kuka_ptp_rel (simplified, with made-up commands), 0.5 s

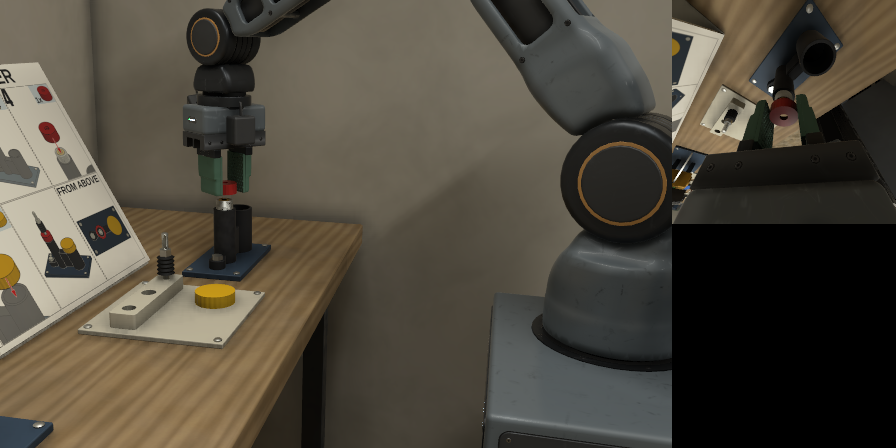R joints 20 32 87 0 61 -164, 539 -169 117, 0 1 -100, -58 -82 -1, 31. Torso joints 487. Camera 186 741 318, 21 -94 -25, -97 -22 3

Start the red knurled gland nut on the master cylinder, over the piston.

PTP_REL {A1 0.03, A2 0.78, A3 -0.03, A4 0.00, A5 -0.75, A6 -0.03}
GRIP(0.3)
